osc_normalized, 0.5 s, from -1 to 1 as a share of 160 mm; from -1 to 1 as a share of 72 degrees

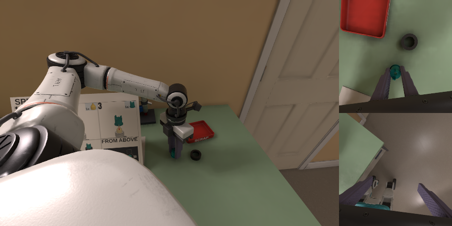R 410 -161 340, 0 0 -100, 0 -100 0, 128. L 364 383 33, -1 0 -100, 5 -100 0, 27. Base. Head 55 36. Camera 120 71 516, 46 66 -59, 82 -57 0

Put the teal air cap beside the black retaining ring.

[0.000, 0.000, 0.000, 0.000, 0.000, 0.000, -1.00, -0.004, -0.007, -0.082, 0.000, 0.000, 0.000, 0.31, 0.000, 0.000, 0.000, 0.000, 0.000]
